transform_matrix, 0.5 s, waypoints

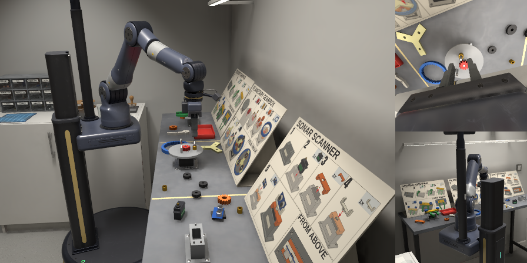R 296 -507 136, 0 1 -100, -29 -96 -1, 32. Base. Camera -73 -1557 529, 32 89 -33, 94 -35 -1
matrix: 0.958 -0.285 -0.003 0.296 -0.285 -0.958 0.013 -0.507 -0.007 -0.012 -1.000 0.136; gripper: 0.032
base: 0.000 0.000 0.000

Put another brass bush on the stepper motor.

matrix: 0.959 -0.285 -0.003 0.296 -0.285 -0.958 0.013 -0.506 -0.006 -0.012 -1.000 0.138
base: -0.002 -0.005 0.000
